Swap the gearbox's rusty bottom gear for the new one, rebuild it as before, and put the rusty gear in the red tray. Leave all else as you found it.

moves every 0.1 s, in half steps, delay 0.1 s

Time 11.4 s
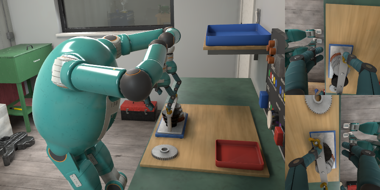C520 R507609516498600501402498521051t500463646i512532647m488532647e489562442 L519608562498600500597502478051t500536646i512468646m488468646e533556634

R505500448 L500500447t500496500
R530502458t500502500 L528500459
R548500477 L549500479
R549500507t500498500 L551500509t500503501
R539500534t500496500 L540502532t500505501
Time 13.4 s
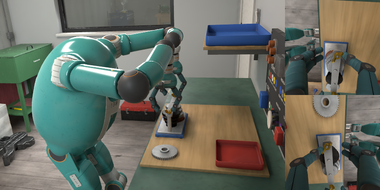C520 R515609513498600500402498522048t500466646i512532647m488532647e490562444 L527608560498600500597502477049t500534646i512468646m488468646e533556634

R450500497 L450498497t500499500
R460500470t500504500 L462500470t500497500
R479500451t500505500 L479500453t500495499
R508500447 L506500445
R533500456t500502500 L533500456t500498500
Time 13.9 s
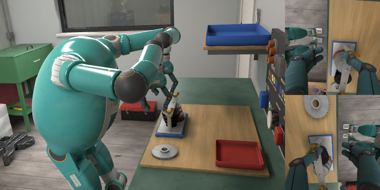C520 R505608512498600500402498521048t500466646i512532647m488532647e487562440 L517608559498600501598502478049t500535645i512468646m488468646e534555630

R547500483 L550500485
R550500513t500498500 L550500513
R535500537t500496500 L535500537t500504501
R511500549 L513500550t500504501
R484498547t500496500e525494527 L484500547
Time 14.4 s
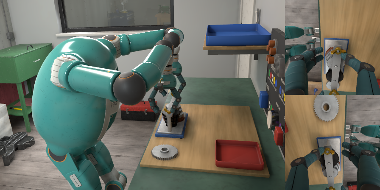C520 R515608510498600500402497522045t500469645i512532647m488532647e488563442 L527607556498600500597502477046t500531645i512468646m488468646e534556630

R460500534 L462500533t500501500
R450500507 L452500507
R453500482t500503500 L452500480t500498500
R472500459t500505500 L470498458
R495500444 L494498446t500496499
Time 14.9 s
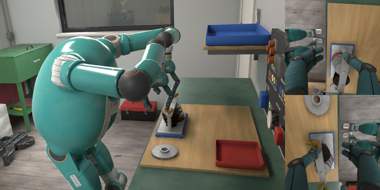C520 R506608514498600500402498521051t500464646i512532647m488532647e488562441 L518608561498600501598502478051t500536646i512468646m488468646e534556632

R522500452t500503499 L522500454e508496461
R544500469 L543500472
R549502501t500499500 L551500501
R541502528t500499500 L543502527
R516498544 L518500543
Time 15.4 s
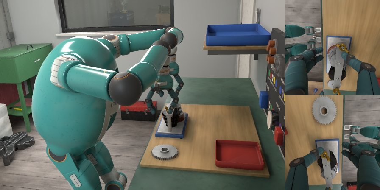C520 R513608507498600501402498522046t500468645i512532647m488532647e485562439 L524607553498600501597502478047t500532645i512468646m488468646e534555627

R494498544 L494500544
R490500527 L489500525
R495500507 L495500507
hold
hold
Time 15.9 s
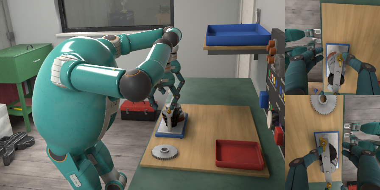C520 R514608515498600500402498522047t500467645i512532647m488532647e491562445 L526607561498600500597502478047t500532645i512468646m488468646e532555635

R510504490500492500500t500503500i500496500m500496500 L510504491500494500500t500497500i500504500m500504500
R520508479500484500500t500507500i500494500m500494500 L520508481500488500500i500503500m500503500
R525512474500480500500t500508499i500494499m500494499 L523510474500484500500t500492499i500506499m500506499
R523510476500480500500t500502500i500498500m500498500 L523510476500486500500t500498500i500503500m500503500
R513506487500488500500t500503500i500496500m500496500 L513506487500492500500t500496501i500504501m500504501
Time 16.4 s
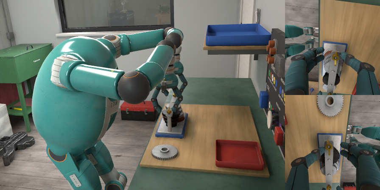C520 R518610510498600500401498510035t500474645i512526646m488526646e489564443 L530609557498600500599502486037t500527645i512473646m488473646e534557631

Rt500503501 L503502495500496500500t500497501i500504501m500504501
Rt500501500i500499500m500499500 L500500500i500504500m500504500
Rt500514496i500489497m500489497 Lt500487496i500510497m500510497
Rt500503500i500496500m500496500 Lt500496500i500504500m500504500
Rt500502501i500497501m500497501 Lt500497501i500504501m500504501
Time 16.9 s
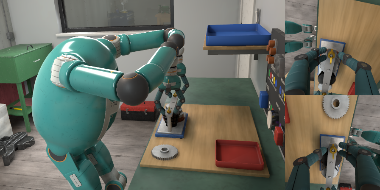C520 R519610510498600500400498507026t500478644i512522646m488522646e489564443 L531610556498600500599502489026t500521645i512479646m488479646e534557630

Rt500500502i500499501m500499501 Lt500499502i500502501m500502501
Rt500503501i500497501m500497501 Lt500497500i500505500m500505500
Rt500504500i500496500m500496500 Lt500495500i500505500m500505500
Rt500504500i500496500m500496500 Lt500495500i500505500m500501500
Rt500504500i500495500m500495500 Lt500496500i500505500
